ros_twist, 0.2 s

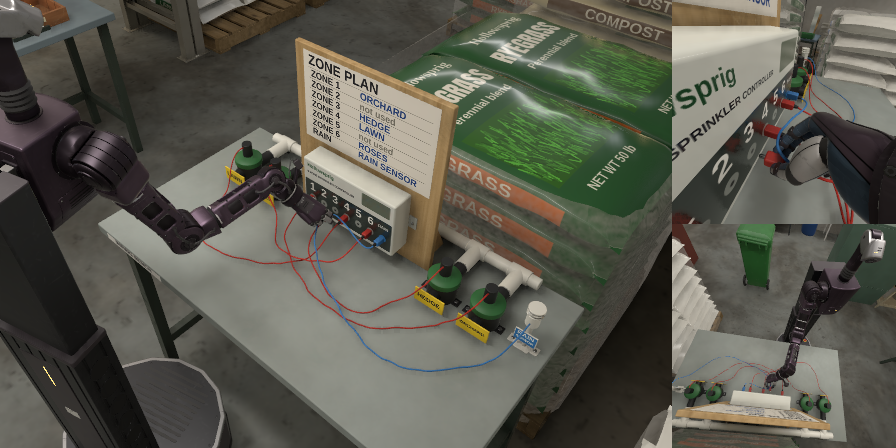R 502 -415 117, 53 -10 -84, -27 -96 -6, 10, tips 12 28 105, 20 50 106, 7 52 106, -9 36 47, -18 35 43. Base. Camera -534 -976 1232, 64 33 -70, 45 -89 0

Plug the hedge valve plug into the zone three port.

twist: {linear: {x: 0.000, y: -0.002, z: 0.000}, angular: {x: 0.00, y: 0.00, z: 0.00}}
gripper: {position: 0.000}
thumb: {thumb_x: -0.002, thumb_y: -0.017, thumb_z: 0.010}
index: {index_x: 0.003, index_y: 0.009, index_z: 0.005}
middle: {middle_x: -0.001, middle_y: 0.007, middle_z: 0.005}
ring: {ring_x: 0.000, ring_y: 0.000, ring_z: 0.000}
little: {little_x: 0.000, little_y: 0.000, little_z: 0.000}
cmd_vel: {linear: {x: 0.000, y: 0.000}, angular: {z: 0.00}}
